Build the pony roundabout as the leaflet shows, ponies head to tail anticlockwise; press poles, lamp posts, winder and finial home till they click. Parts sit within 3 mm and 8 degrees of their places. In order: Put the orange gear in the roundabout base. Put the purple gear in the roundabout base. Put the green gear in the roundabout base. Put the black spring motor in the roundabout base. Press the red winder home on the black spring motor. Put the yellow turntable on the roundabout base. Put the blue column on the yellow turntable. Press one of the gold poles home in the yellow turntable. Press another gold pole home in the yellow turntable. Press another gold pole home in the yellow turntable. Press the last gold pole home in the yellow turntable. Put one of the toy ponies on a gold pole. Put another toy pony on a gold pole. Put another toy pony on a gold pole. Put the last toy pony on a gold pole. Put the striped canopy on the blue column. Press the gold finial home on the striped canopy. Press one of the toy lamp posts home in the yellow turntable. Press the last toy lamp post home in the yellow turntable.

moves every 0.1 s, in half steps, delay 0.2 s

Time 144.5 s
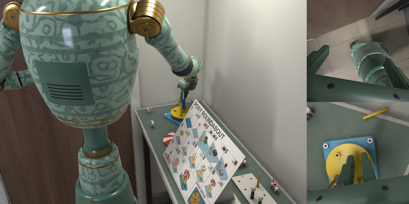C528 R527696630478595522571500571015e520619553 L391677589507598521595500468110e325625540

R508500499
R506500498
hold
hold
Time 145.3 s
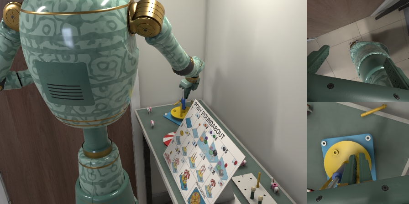C528 R529696630478595521571501571000e521618553 L391677589507598521595500468110e325625540

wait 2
R496496502499494498500
R493492503498486494500
R485490506494474492500
R477488508490464487510
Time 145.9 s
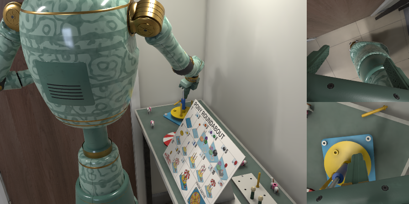C528 R528696630478596520568500573000e520618554 L391677589507598521595500468110e325625540

R471490504489456485508
R467496499490454482500
R466506493492454482506
R467512488494454481513
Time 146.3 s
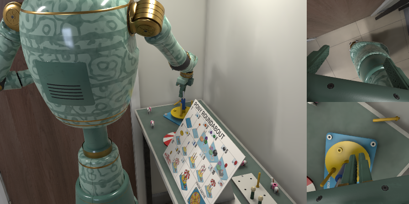C528 R523694631484598508545500589006e517615560 L391677589507598521595500468110e325625540

R466518482494456476500
R467520479494460472503
R463512481497466468500
R459504485499472468500
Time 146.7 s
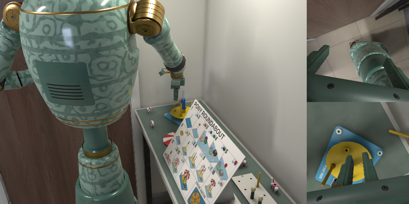C528 R516697628500600500512500599022e512617560 L391677589507598521595500468110e325625540

R466500491502482473500
R479496496501492482500
R490498498
Re505496502
